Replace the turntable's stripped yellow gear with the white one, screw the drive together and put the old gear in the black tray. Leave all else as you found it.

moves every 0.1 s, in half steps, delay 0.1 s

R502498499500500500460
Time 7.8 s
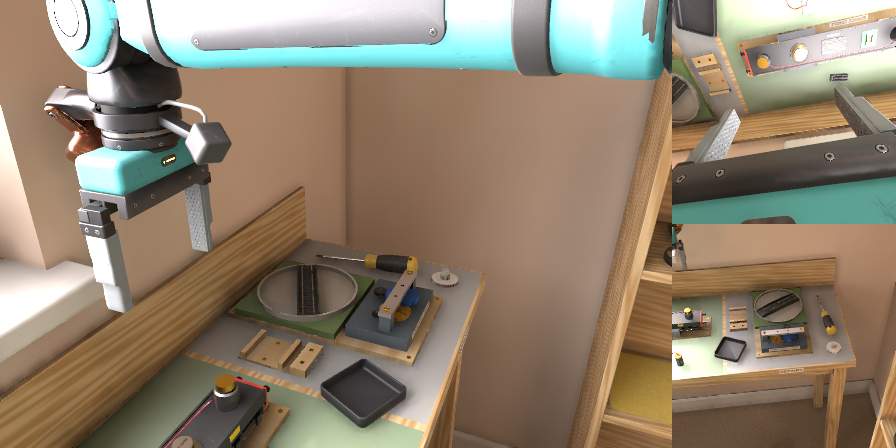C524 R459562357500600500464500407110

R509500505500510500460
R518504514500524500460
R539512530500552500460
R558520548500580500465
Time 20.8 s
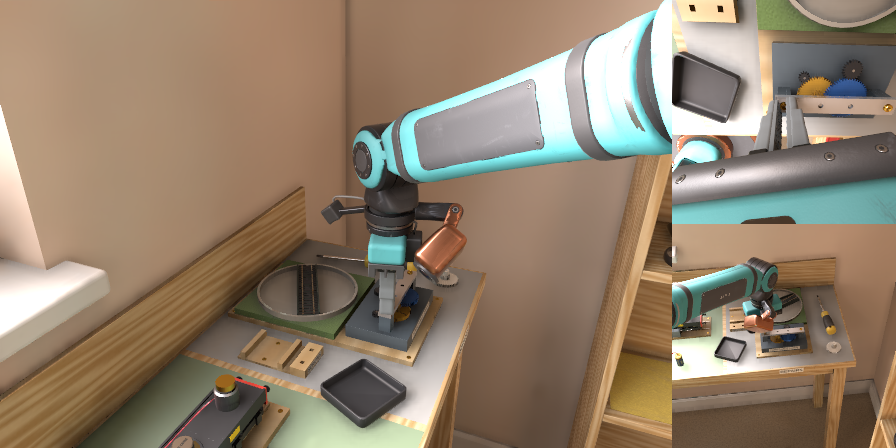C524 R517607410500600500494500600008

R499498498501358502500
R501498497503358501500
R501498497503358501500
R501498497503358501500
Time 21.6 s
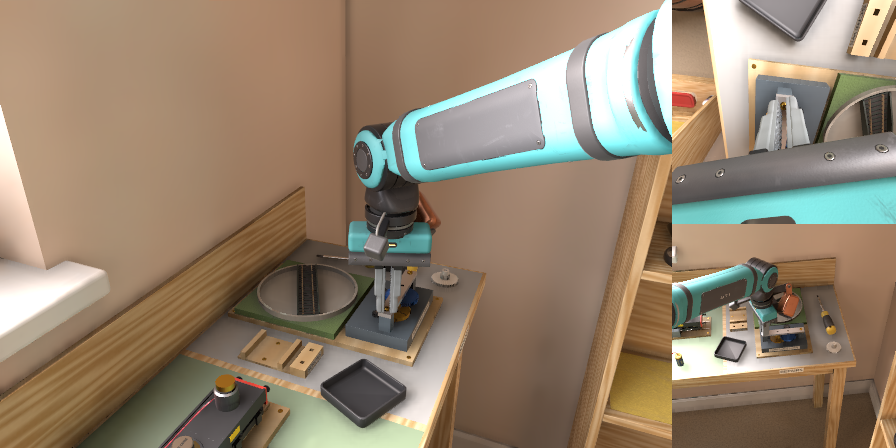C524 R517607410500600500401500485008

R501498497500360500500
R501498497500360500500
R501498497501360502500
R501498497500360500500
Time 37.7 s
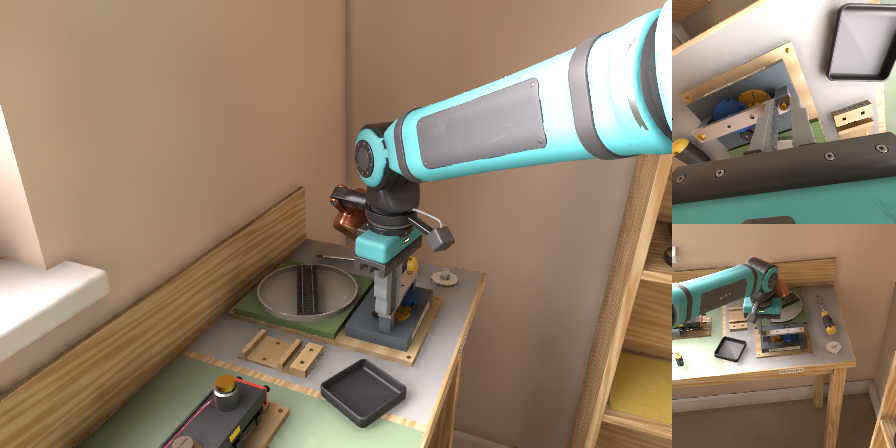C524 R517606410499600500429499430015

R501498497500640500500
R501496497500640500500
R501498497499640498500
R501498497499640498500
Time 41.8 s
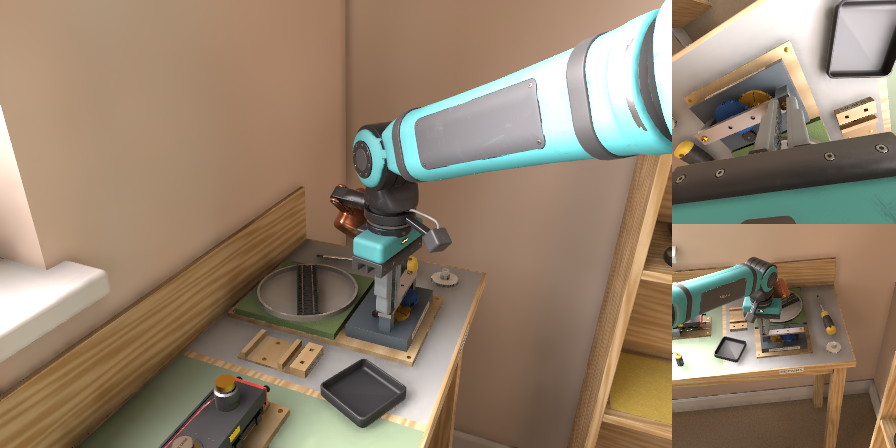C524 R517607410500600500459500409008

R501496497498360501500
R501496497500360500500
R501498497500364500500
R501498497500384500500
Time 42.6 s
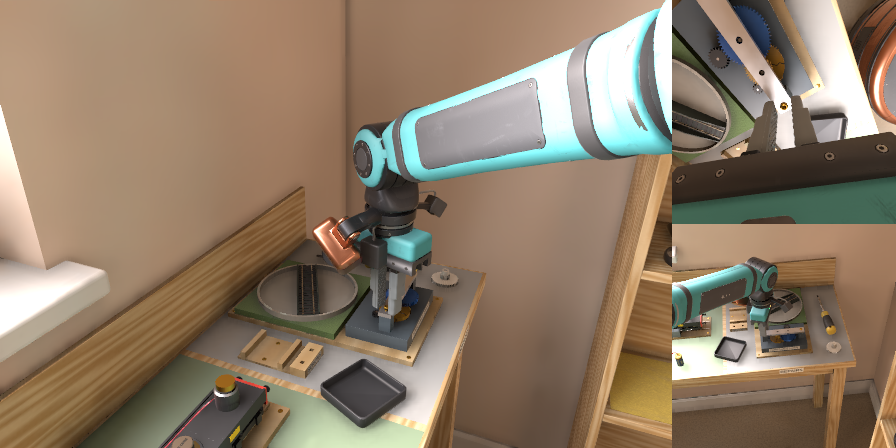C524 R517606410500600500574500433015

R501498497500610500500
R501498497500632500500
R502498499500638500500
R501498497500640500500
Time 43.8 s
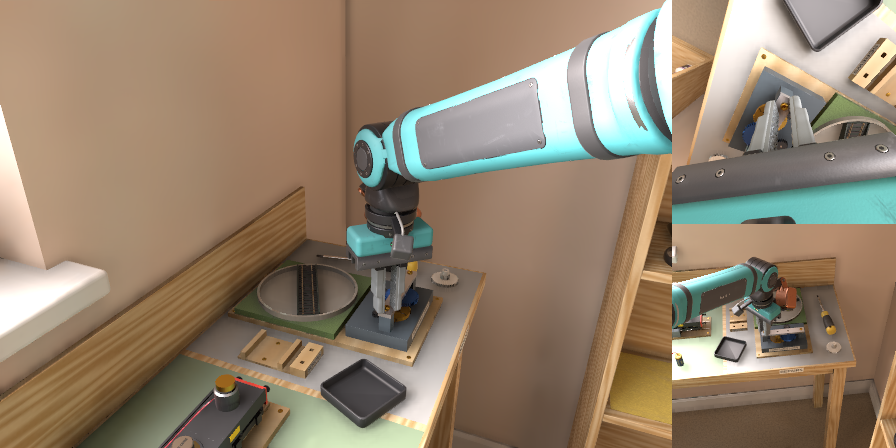C524 R517606410500600500401500489015

R502496499500640500500
R501498497500640500500
R501498497500640500500
R501498497500640500500
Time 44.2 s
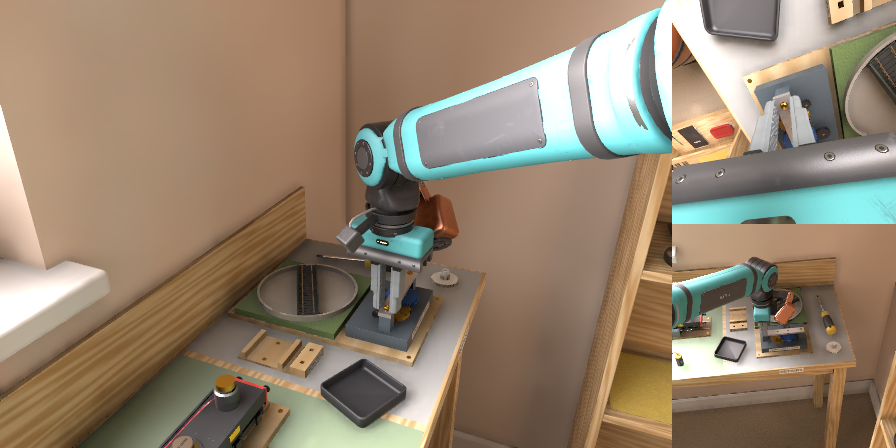C524 R517606410500600500424500566015

R502496499500640500500
R501498497500640500500
R501498497500640500500
R501498497500642500500
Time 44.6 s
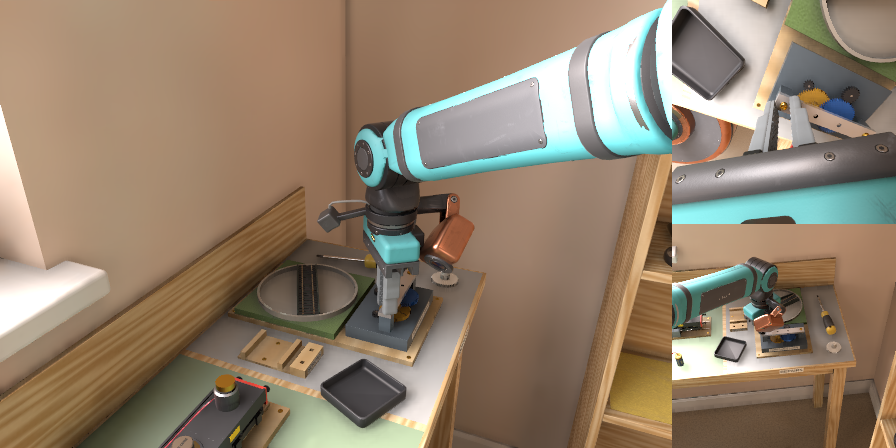C524 R517606410500600500497500600015

R501496497500638500500
R500496500500618500500
R499498498498590501500
R501498497498554501500
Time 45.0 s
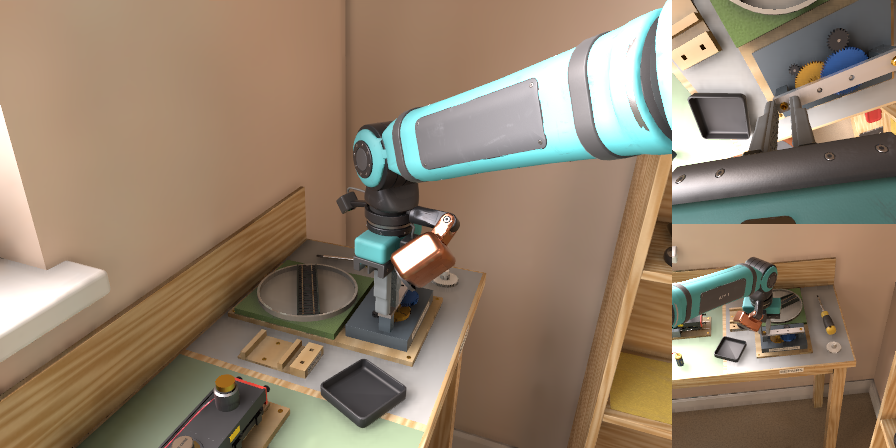C524 R517606410500600501567499574015

hold
hold
hold
hold
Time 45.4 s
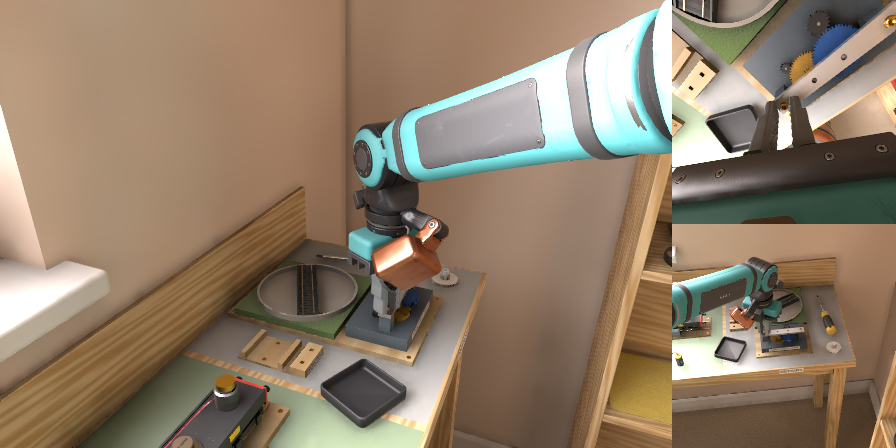C524 R517606410500600500579500562015

R502496499502476499485
R502496499502448499500
R501496497500410500500
R499498498500384500500
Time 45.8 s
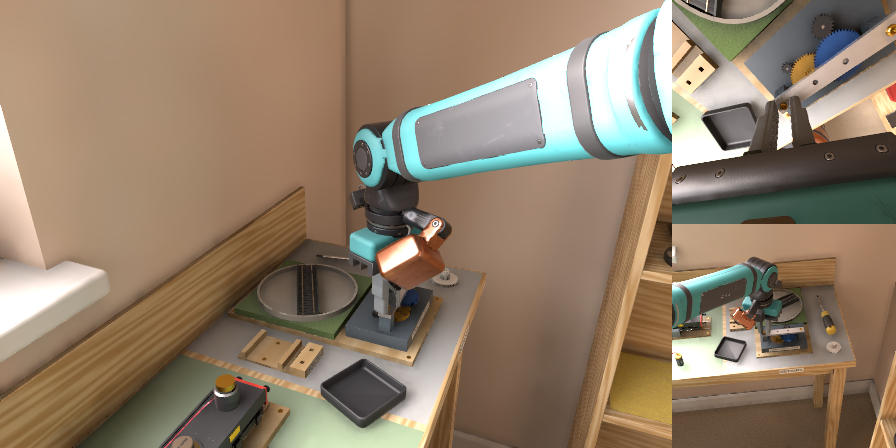C524 R517606410500600500567500575015

R499498498500368500500
R501498497500364500500
R501498497500362500500
R501498497501360502500
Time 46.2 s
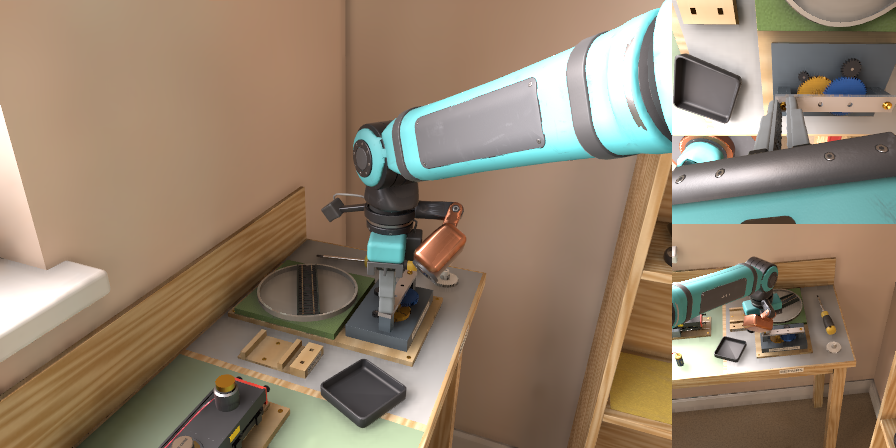C524 R517606410500600500497500600008

R501498497501360502500
R501498497503360501500
R501498497502360499500
R501498497502364499500
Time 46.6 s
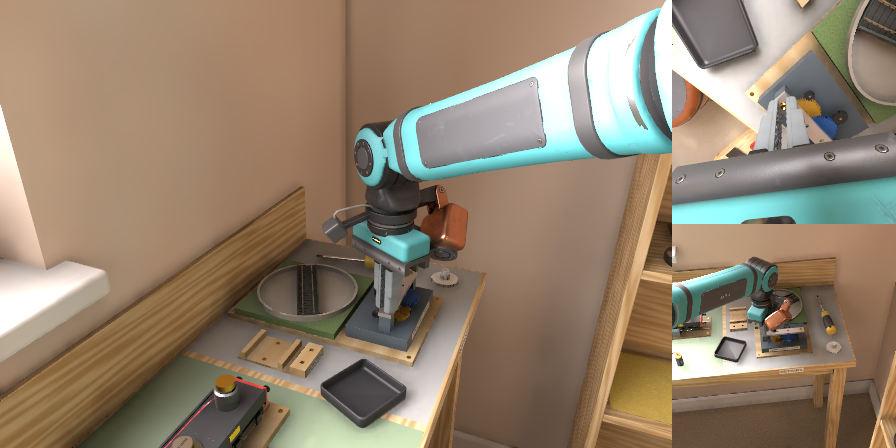C524 R517606410500600500418500557008

R501498497500382500500
R501498497500406500510
R501498497500442500508
R501498497500470500500
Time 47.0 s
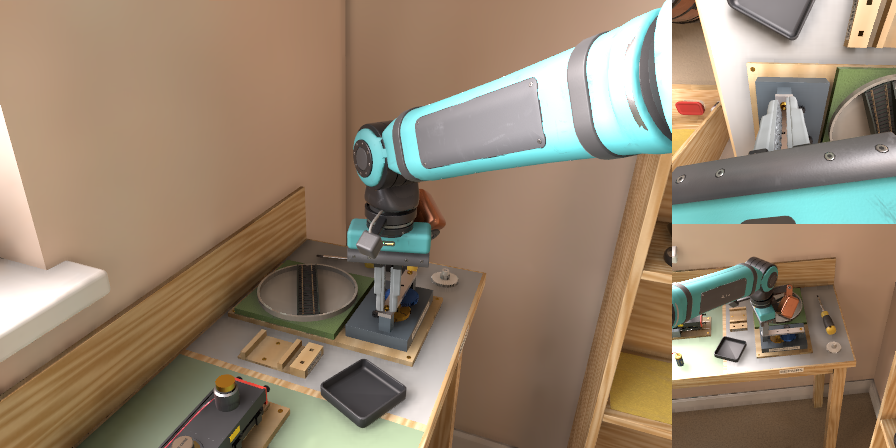C524 R517606410500600500400500504016

hold
R502496499501498502500
hold
hold
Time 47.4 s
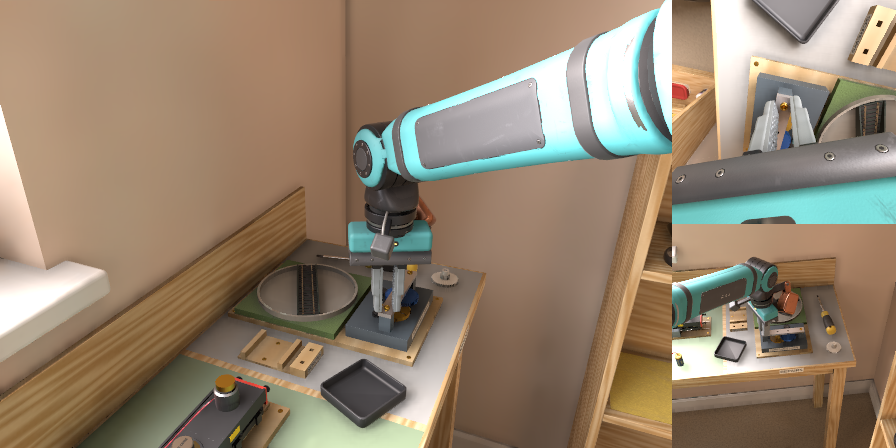C524 R517606410500600500400500496016

hold
R499494498500514500500
R502488499500532500500
R504482505500562500500
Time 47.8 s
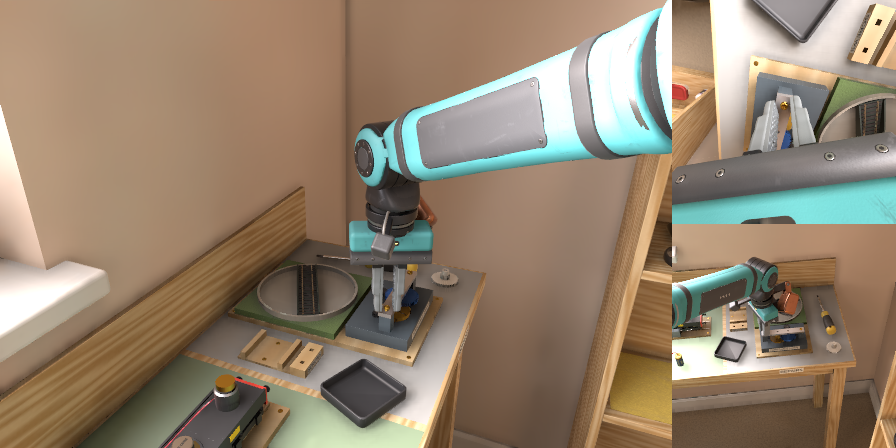C524 R517606410499600500400499500016

R508478512500590500500
R513482527500610500500
R519486540499620498500
R523492549499624498500
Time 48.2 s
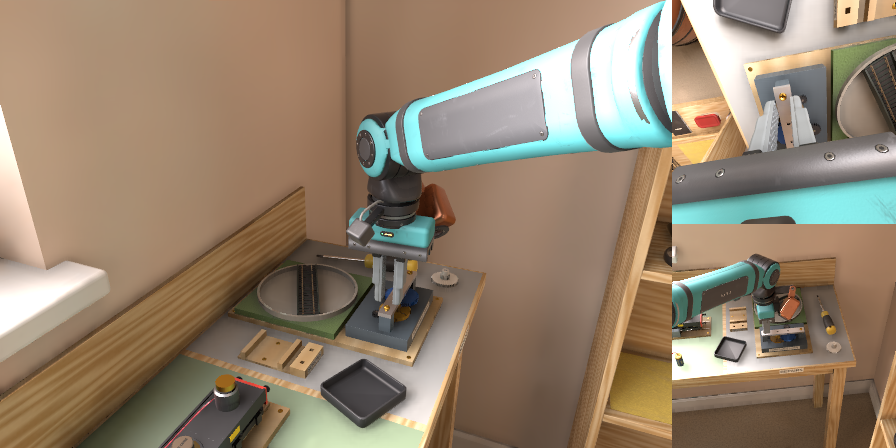C524 R519603413500600500414499550016

R526494554500626500500
R527496556500626500500
R527496558500626500500
R525496557500626500500
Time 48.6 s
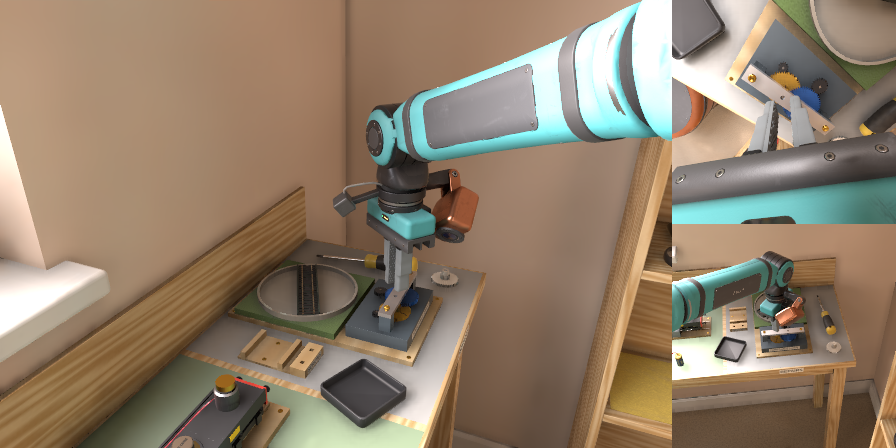C524 R523603422500600500470500596016

R525498557500626500500
R526498554500626500500
R523500549500624500500
R520508537500614500500
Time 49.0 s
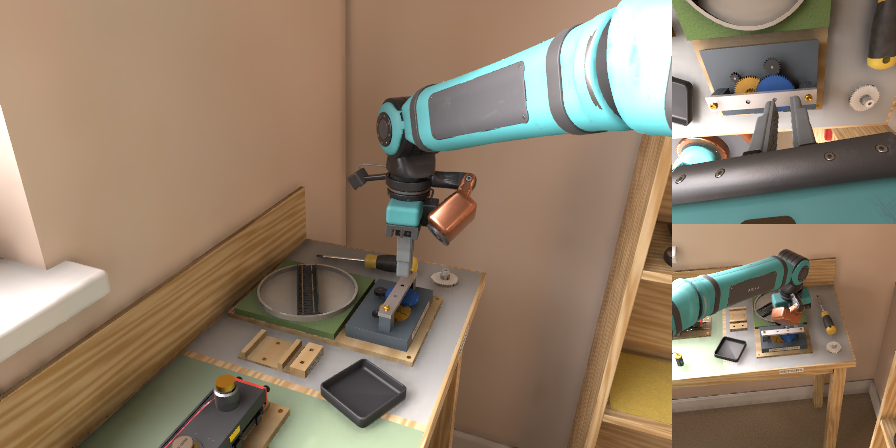C524 R527603433500600500551500586016

R511514523500598500500
R508518512500570500500
R504516505500542500500
R502512499
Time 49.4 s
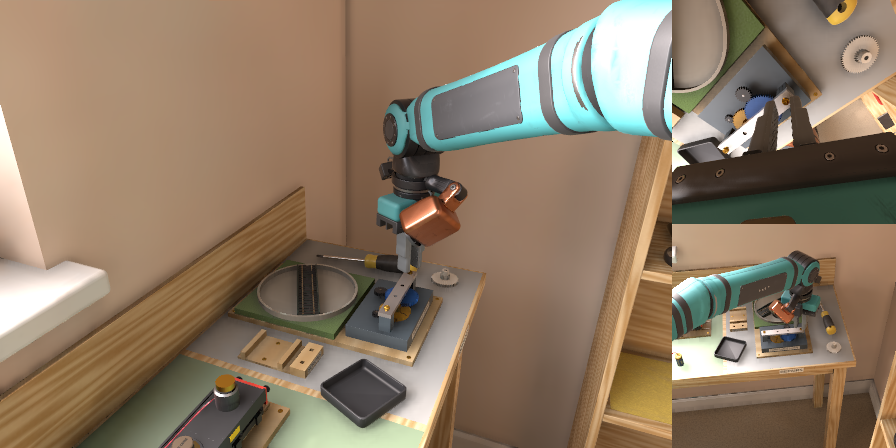C524 R529605437500600500584500555016

R501506497
R501502497503502501500
hold
hold
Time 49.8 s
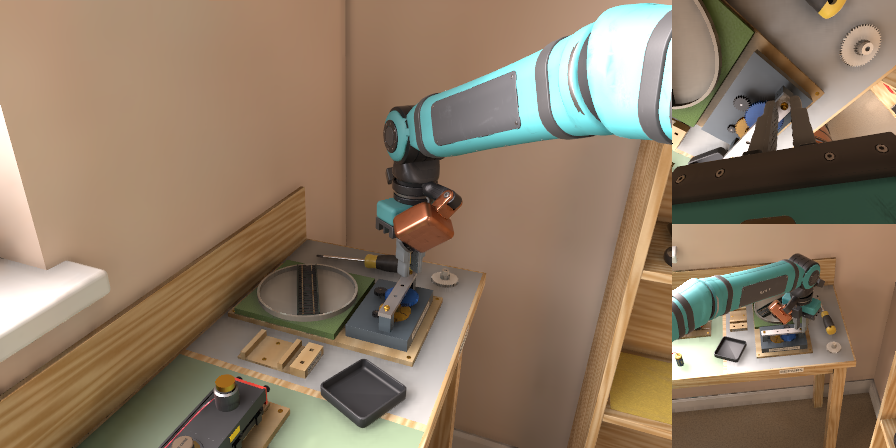C524 R529607437500600500586500551016

R501498497500500500500
hold
hold
R501496497500500500484
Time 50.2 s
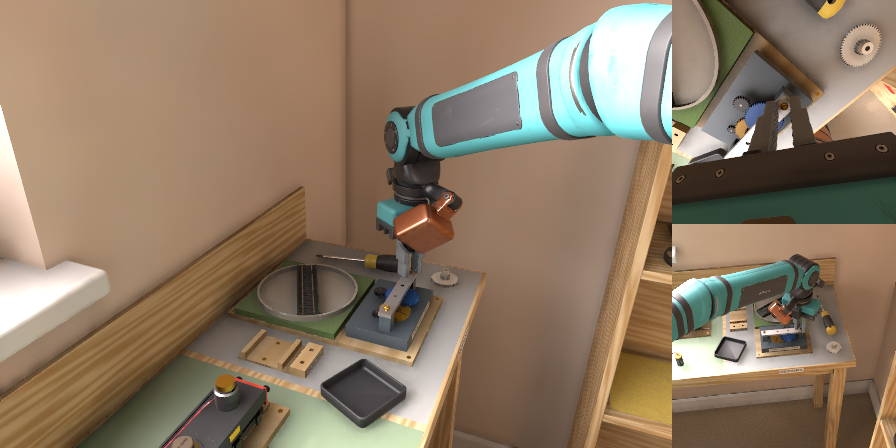C524 R529607437500600500586500550016

hold
hold
hold
R499496498500484500500
R499496498500458500500
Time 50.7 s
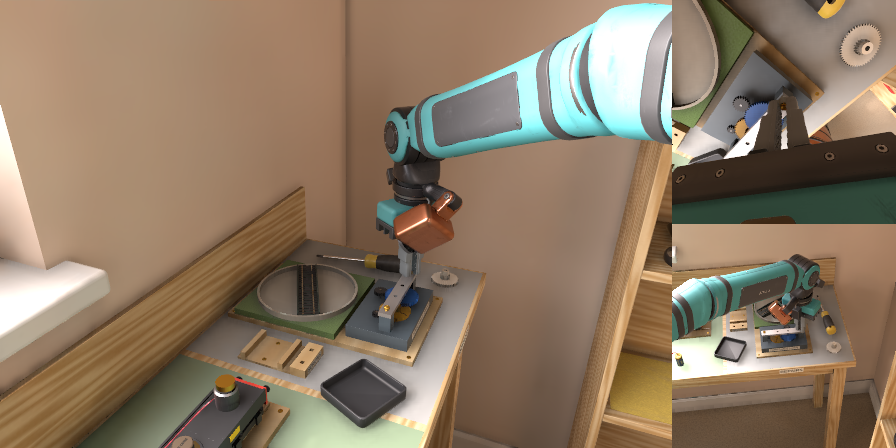C524 R529607437500600500585500552008

R499496498500424500500
R501496497500394500500
R501496497500374500500
R501496497500364500500
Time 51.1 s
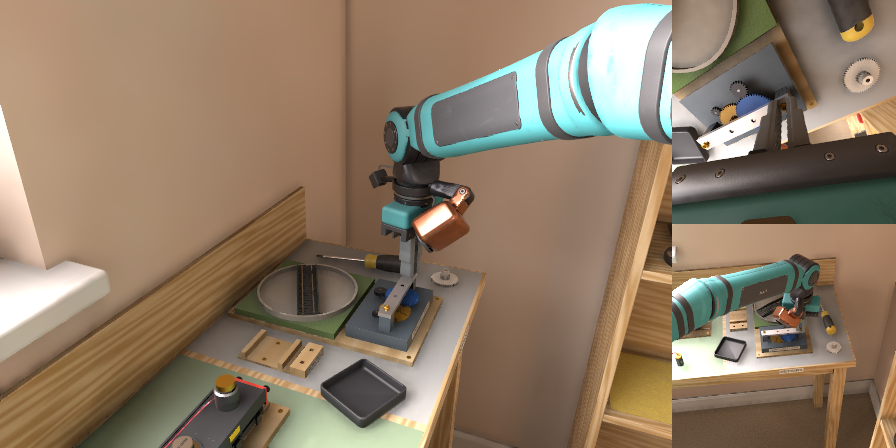C524 R529607437500600500547500588009

R501496497500360500500
R501496497500358500500
R501496497502358499500
R501496497503360501500
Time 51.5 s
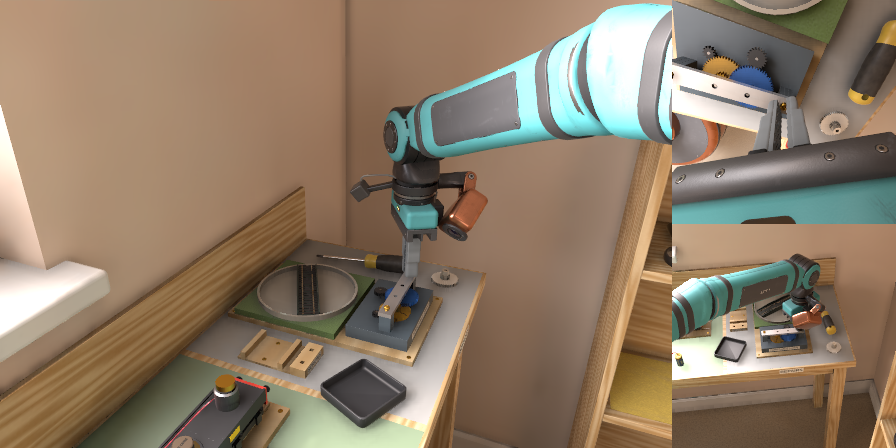C524 R529607437500600500466501594008

R501496497501360502500
R502496499500360500500
R502496499500358500500
R500496500502358499500
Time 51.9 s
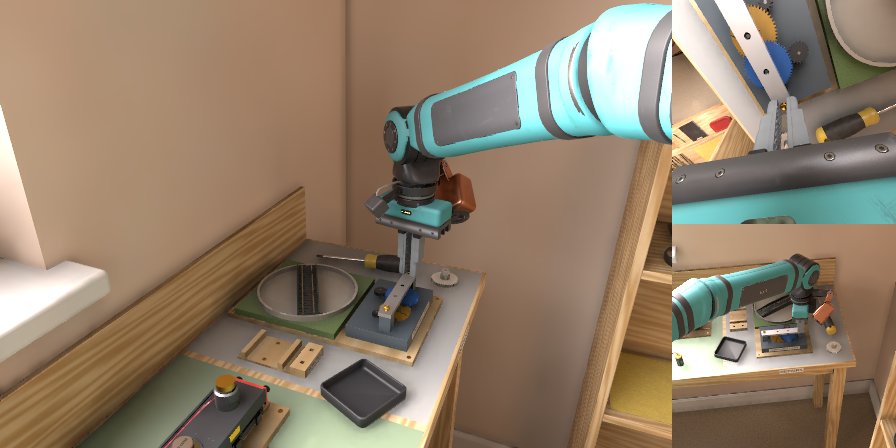C524 R529607437500600500408501539009

R499496498501360502500
R499496498501360502500
R501496497501360502500
R501496497501360502500
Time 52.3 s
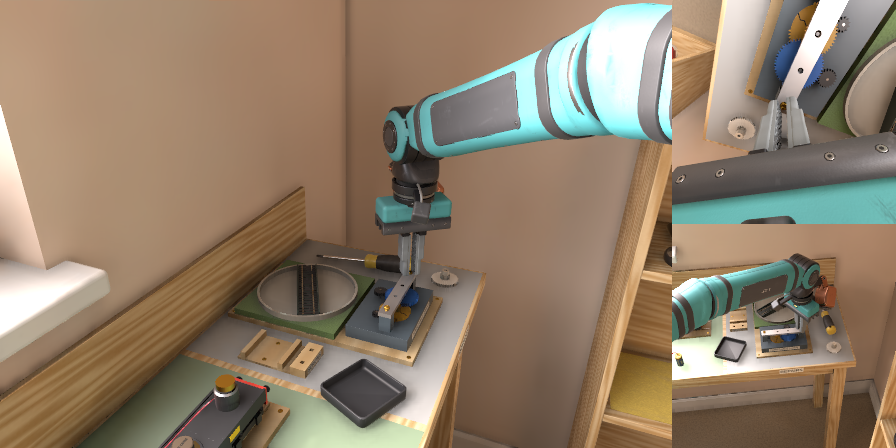C524 R529607437500600500409500458008

R501496497500360500500
R501496497500360500500
R501496497500358500500
R501496497500358500500
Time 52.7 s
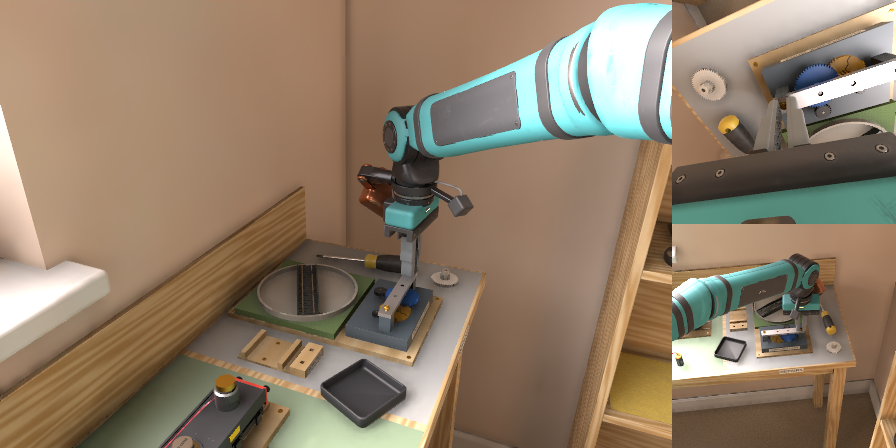C524 R529607437500600500469500405008

R501496497500358500500
R501498497500360500500
R501496497500360500500
R501496497500360500500
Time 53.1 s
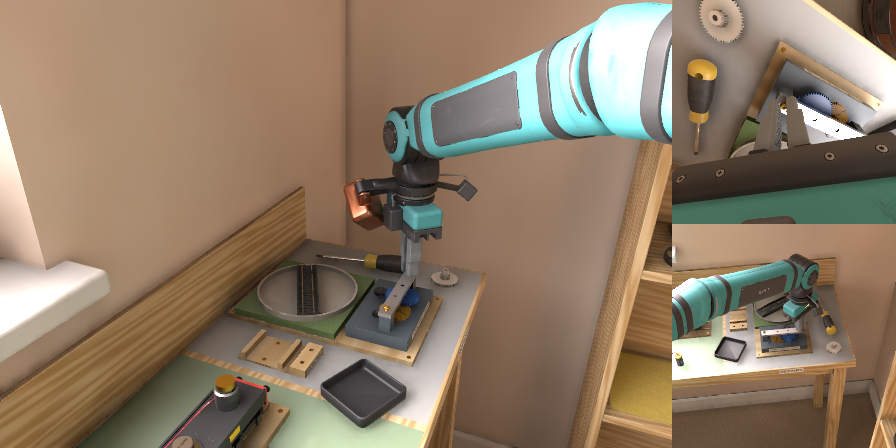C524 R529607437500600501550501413008

R501496497500358500500
R502496499500358500500
R500496500500368500500
R500498500499388498500
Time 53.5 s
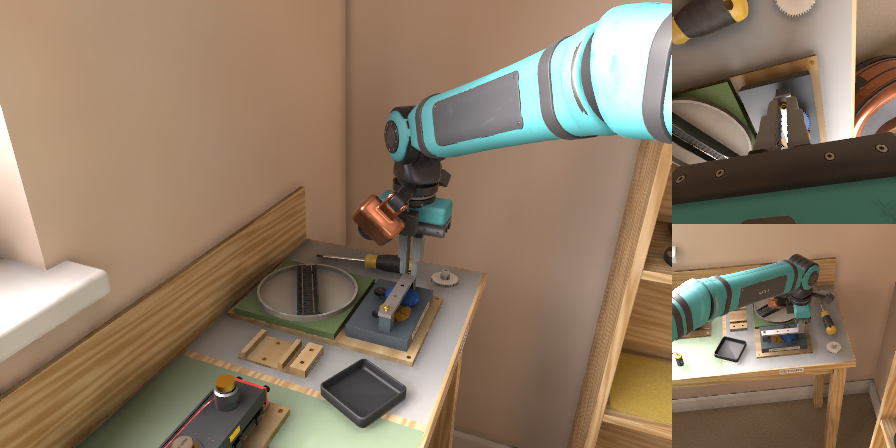C524 R529607437499600501597501478008

R499498498499434498510
R501498497500494500507
R501498497500556500500
R501496497500602500500
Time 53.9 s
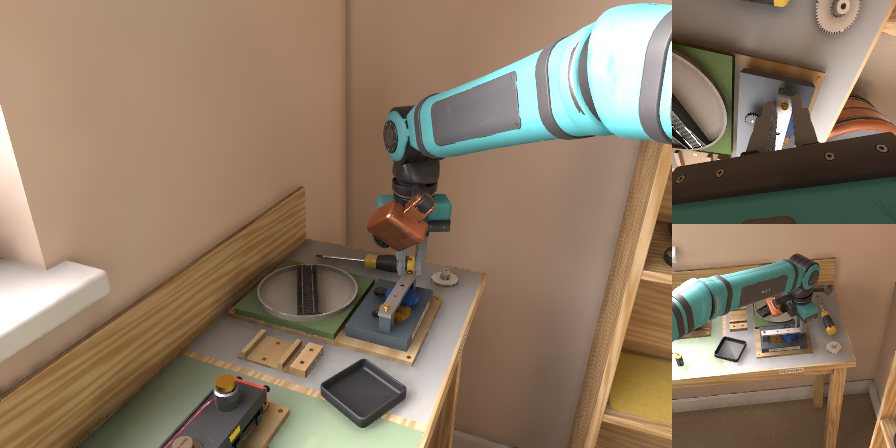C524 R529607437500600500600500494015

R501496497500626500500
R501496497501636502500
R501496497501640502500
R501496497500640500500
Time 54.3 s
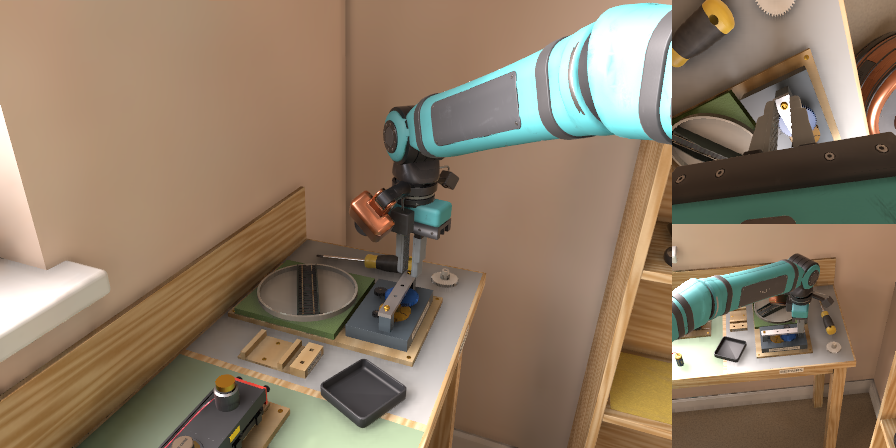C524 R529607437500600500567500426015

R501498497500640500500
R502498499500640500500
R501498497500642500500
R501496497500642500500
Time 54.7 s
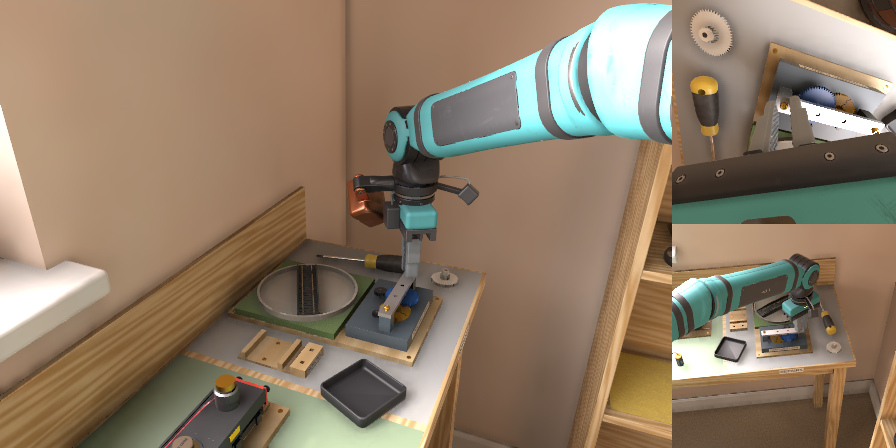C524 R529607437500600500491500400015

R501496497500640500500
R501496497502640499500
R501496497502640499500
R501498497502640499500
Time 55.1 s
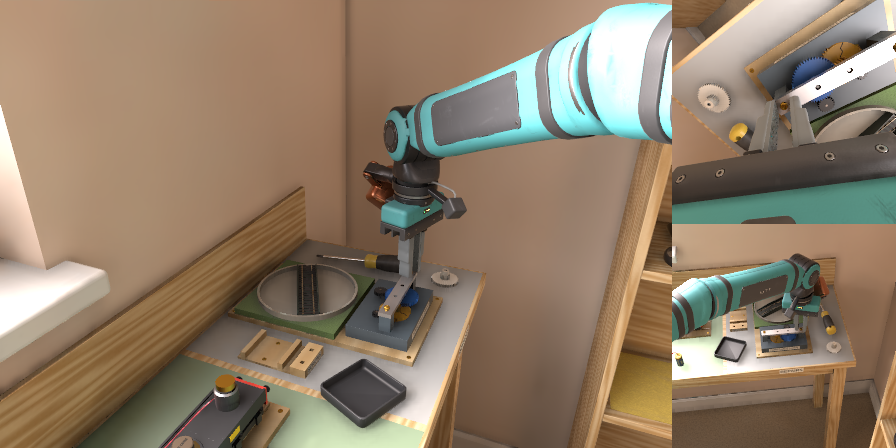C524 R529607437500600500420500440015

R500498500500640500500
R502498499500640500500
R502496499500640500500
R501496497500640500500
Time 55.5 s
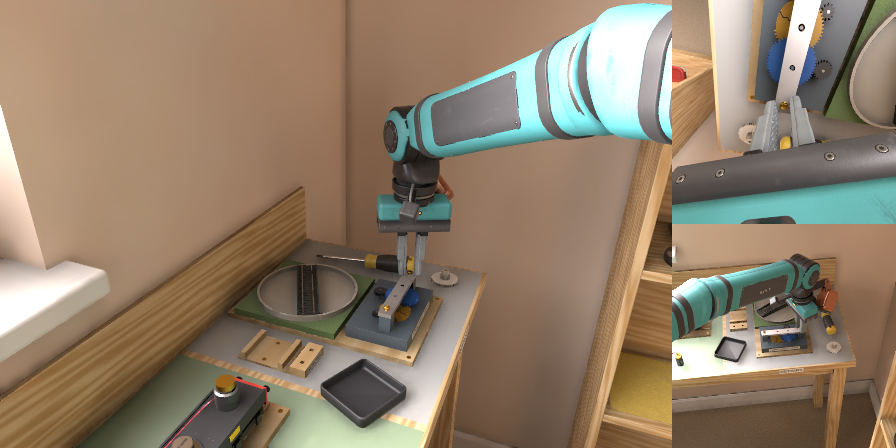C524 R529607437500600500402500518015

R501496497500640500500
R499498498500640500500
R501498497500640500500
R501498497500640500500
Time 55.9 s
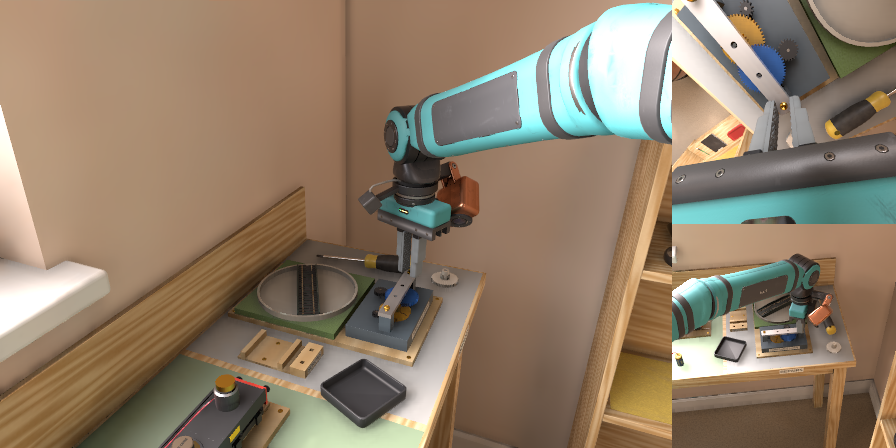C524 R529607437500600500447500585015

R501496497500640500500
R501496497500642500500
R501496497500642500500
R501498497500640500500
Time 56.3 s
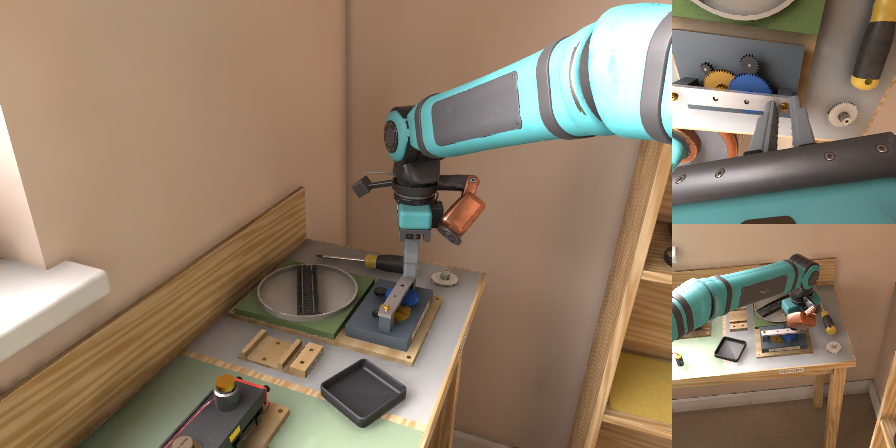C524 R529607437500600500537500593015

R502498499498630501500
R500498500498612501500
R502496499500582500500
R501496497500546500500
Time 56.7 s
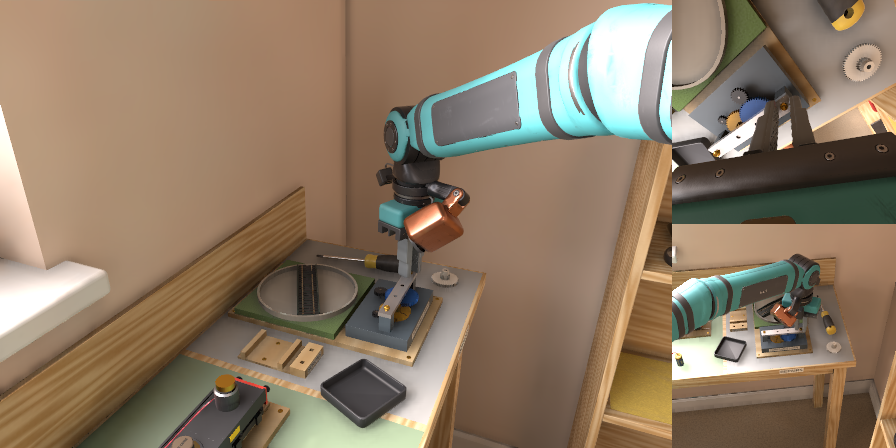C524 R529607437500600500582500557015

hold
hold
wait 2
R501498497500500500485
hold
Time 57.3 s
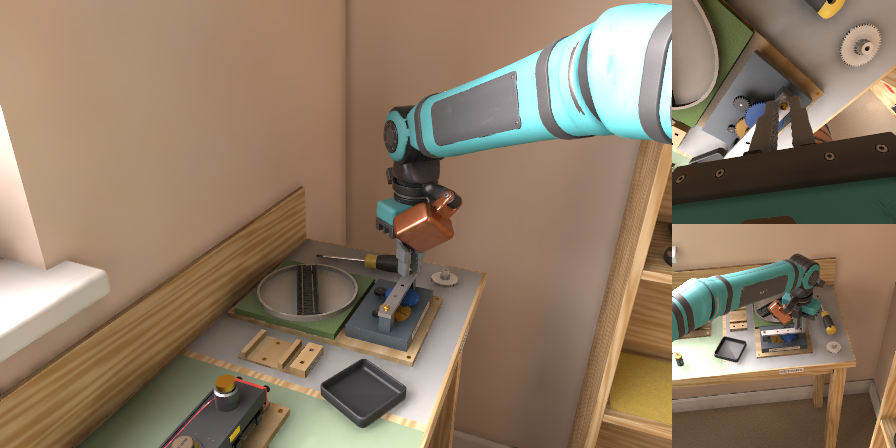C524 R529607437500600500586500550015

hold
hold
R499498498501484502500
R499498498501458502500
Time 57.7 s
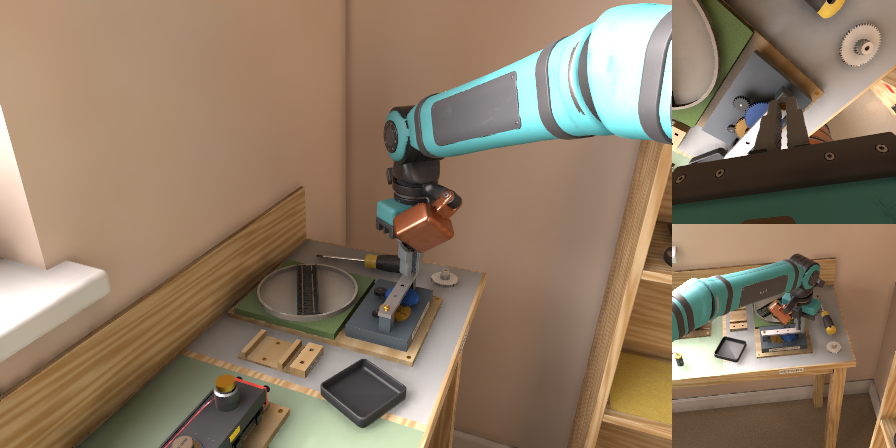C524 R529607437500600500585500552008

R501498497500424500500
R501498497502394499500
R501498497502374499500
R499498498502364499500
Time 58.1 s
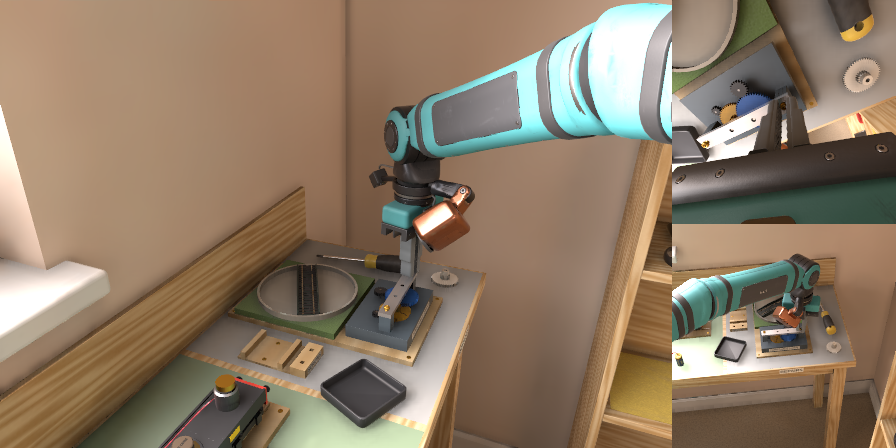C524 R529607437500600500546500589008

R499498498500360500500
R501498497500360500500
R501498497500360500500
R502498499500360500500
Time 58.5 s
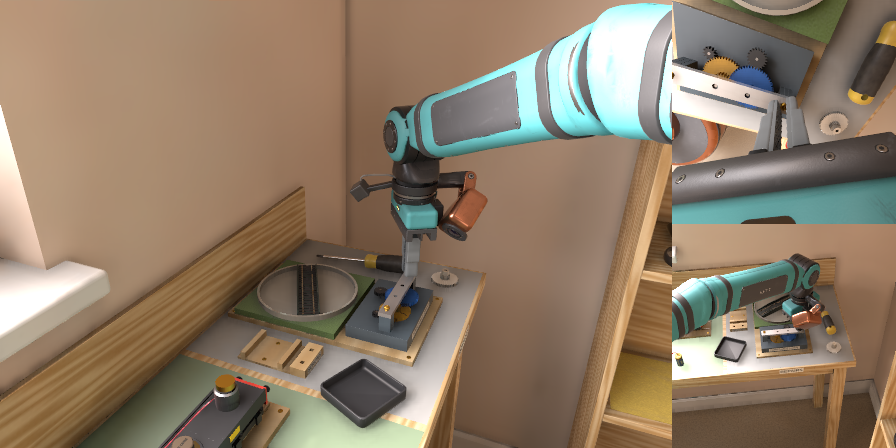C524 R529607437500600500467500594008

R502498499502358499500
R502498499503358501500
R499498498501358502500
R499498498501360502500
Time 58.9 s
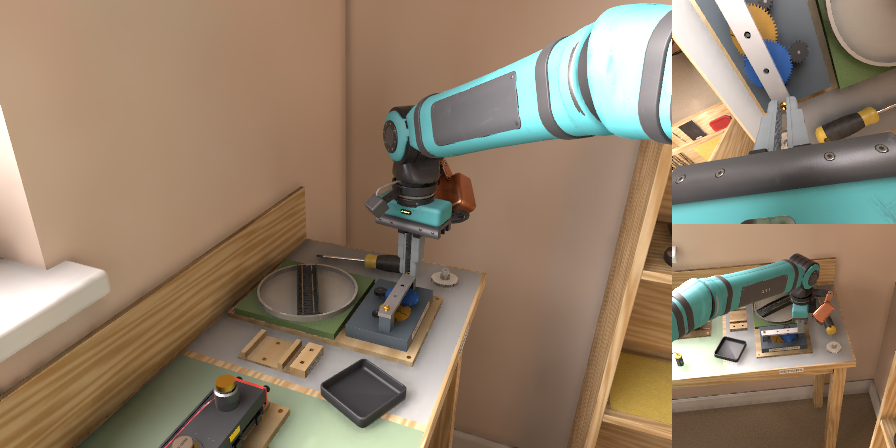C524 R529607437500600500404500529008

R499498498500360500500
R499496498501360502500
R501496497500360500500
R501496497501360502500
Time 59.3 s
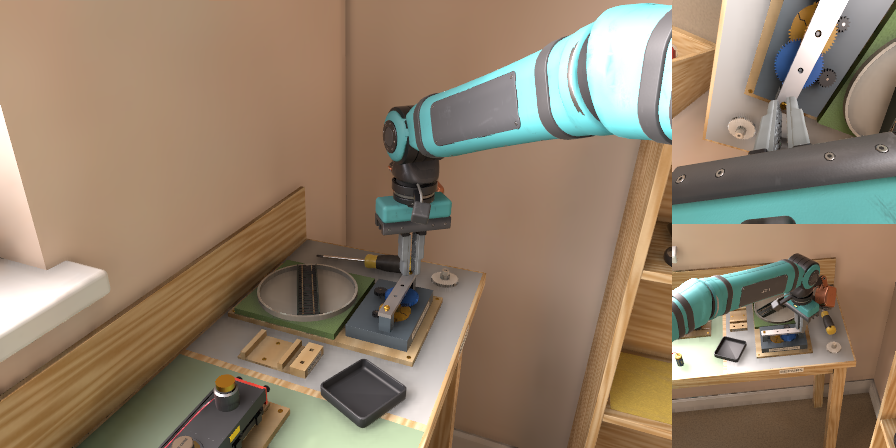C524 R529607437500600500409500458008

R501496497501358502500
R501496497501358502500
R501496497500358500500
R501496497500360500500
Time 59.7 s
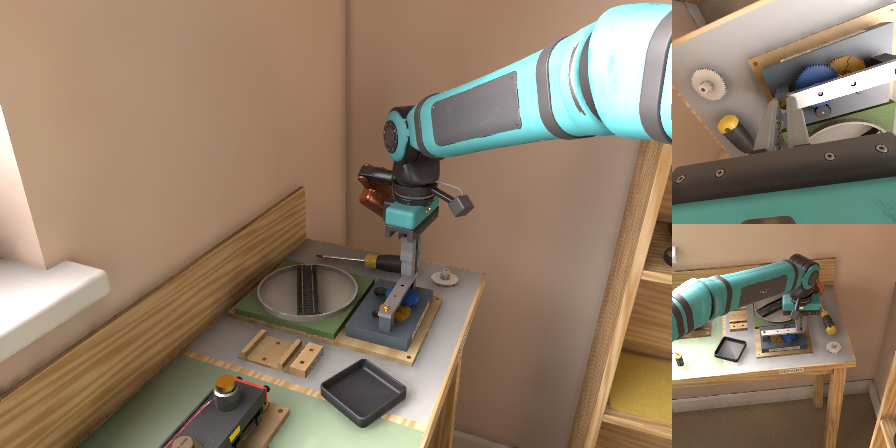C524 R529607437500600500470500405008

R501498497500360500500
R501498497500360500500
R502498499500360500500
R502496499500358500500
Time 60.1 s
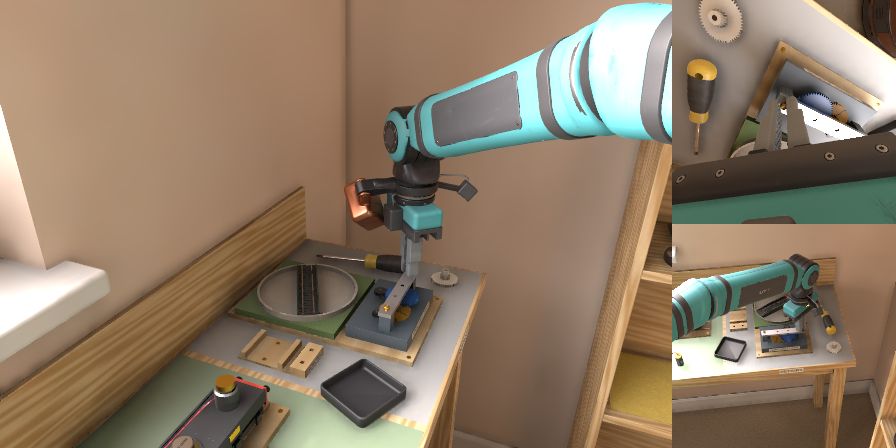C524 R529607437500600501550501413008

R501496497500358500500
R499496498500360500500
R499496498500370500500
R499496498500388500500
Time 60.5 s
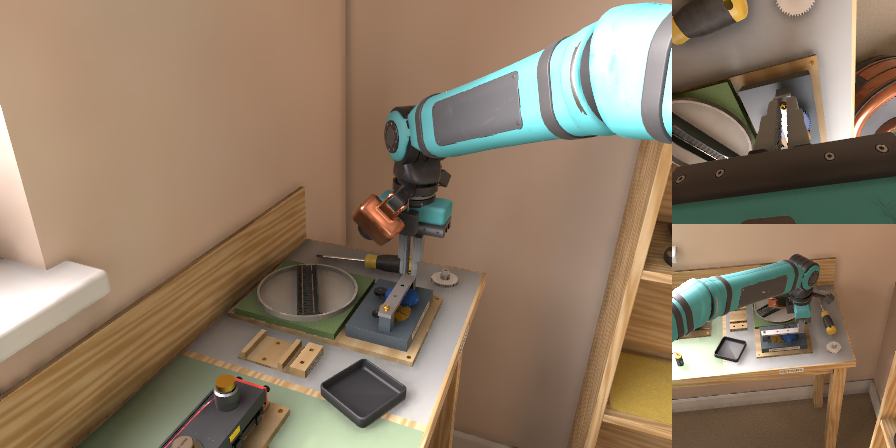C524 R529607437500600500597500477008

R500496500500432500510
R500496500500494500507
R501498497500556500500
R501498497500602500500
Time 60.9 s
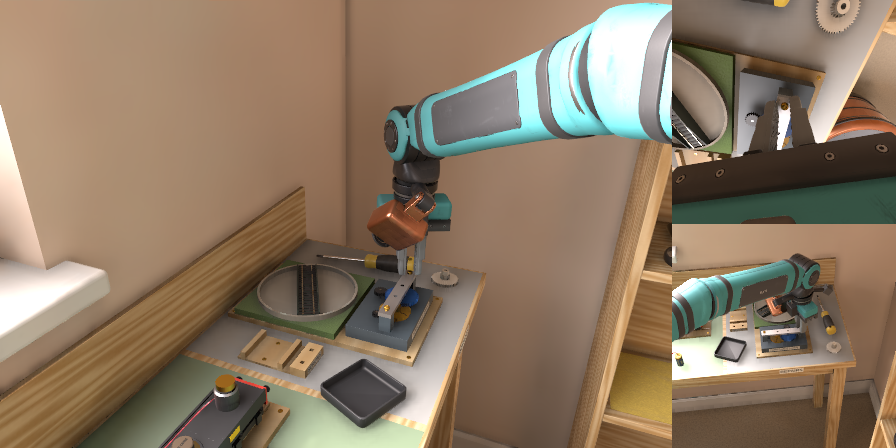C524 R529607437500600500600500494015

R501498497500626500500
R502496499500636500500
R501496497500640500500
R501496497502640499500
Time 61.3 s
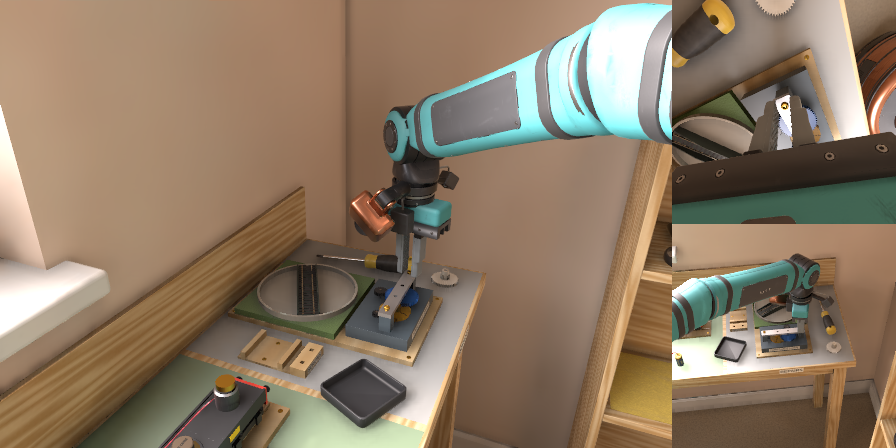C524 R529607437500600500567500426015

R501498497502640499500
R501498497500640500500
R501498497501640502500
R501496497501640502500
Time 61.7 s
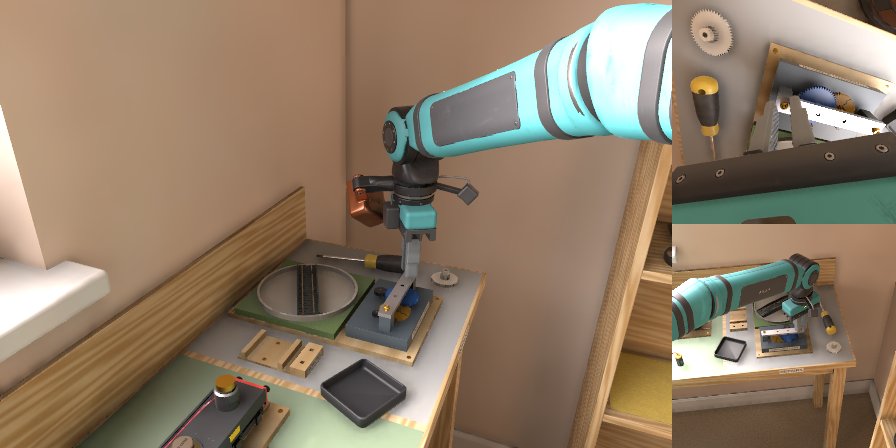C524 R529607437500600500491500400015

R501496497500640500500
R501496497500642500500
R502498499500642500500
R502498499500640500500
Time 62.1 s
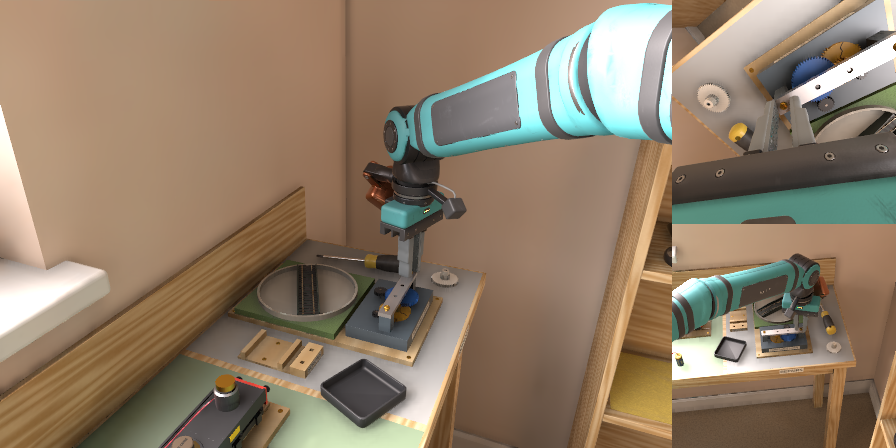C524 R529607437500600500420500440015

R501496497500640500500
R501496497500640500500
R501496497502640499500
R501498497500640500500
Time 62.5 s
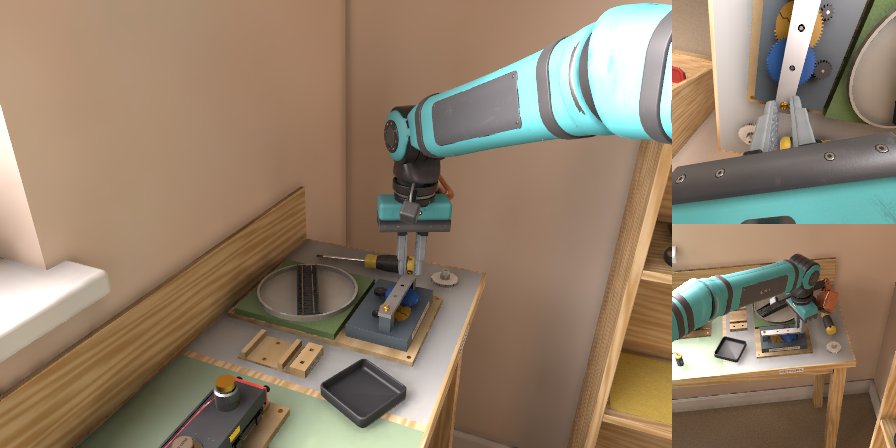C524 R529607437500600500402500518015

R501498497500640500500
R501498497500640500500
R501496497500640500500
R501496497500640500500
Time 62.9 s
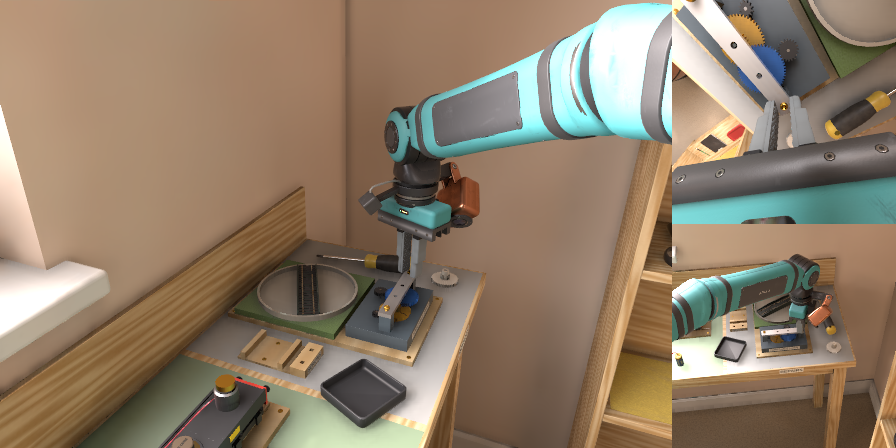C524 R529607437500600501447499585015

R502496499498640501500
R502498499498640501500
R500498500498640501500
R499496498500640500500
